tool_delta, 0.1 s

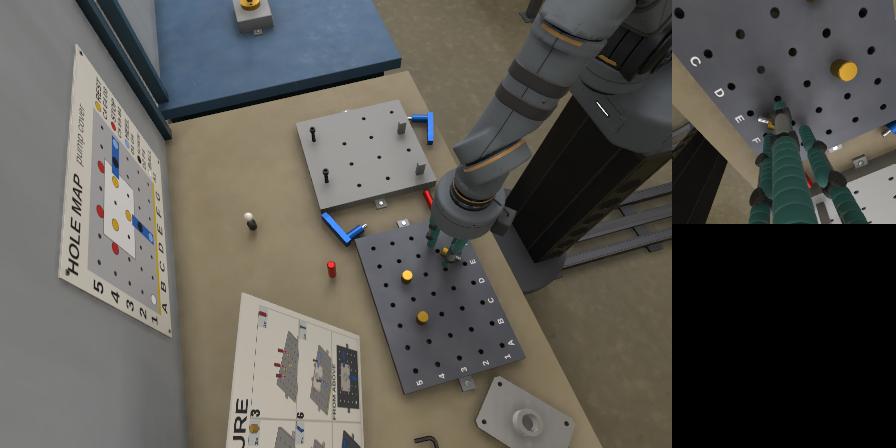R 181 703 320, 0 100 0, -87 0 -50, 38. Base. Camera 1606, -4 88 47, 100 4 0

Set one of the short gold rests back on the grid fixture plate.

R500500507500500500500
